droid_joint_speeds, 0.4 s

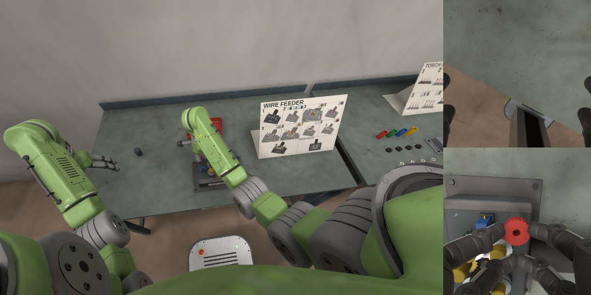R joints -28 14 25 70 126 141 149, 503 24 128, 0 0 -100, 100 7 0, 18, tips 18 -17 145, 18 17 146, -18 4 146, -18 -4 146. L joints 34 -20 83 50 119 149 -156, 420 424 218, 0 0 -100, 49 -87 0, 126, tips 18 74 147, 18 -74 147, -18 -74 147, -18 74 147. Torso joints 847. Base. Head -8 58. Camera 103 -6 830, 52 -8 -85, -14 -99 0

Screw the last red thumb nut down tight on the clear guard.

[0.00, 0.00, -0.02, 0.02, -0.01, 0.01, 0.12, 0.97, 0.000, 0.000, 0.000, 0.000, 0.000, 0.000, 0.000, 0.000, 0.000, 0.000, 0.000, 0.000, 0.00, 0.00, 0.02, -0.01, -0.01, 0.01, -0.01, 0.00, 0.000, 0.000, 0.000, 0.000, 0.000, 0.000, 0.000, 0.000, 0.000, 0.000, 0.000, 0.000, 0.000, 0.000, 0.000, 0.000, 0.00, 0.00]
